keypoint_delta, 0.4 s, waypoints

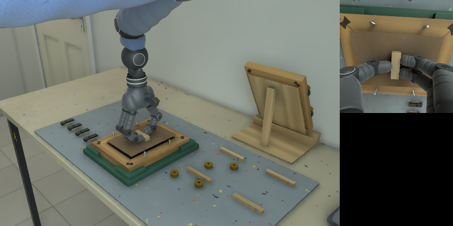R -97 549 946, 2 100 -1, -74 1 -68, 13, tips 0 -20 158, 15 16 160, -15 15 160. Base. Camera 614, -1 44 90, 100 1 0

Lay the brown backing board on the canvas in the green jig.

R498506500491500491509500509t500505497i500495498m500494498 B500500500
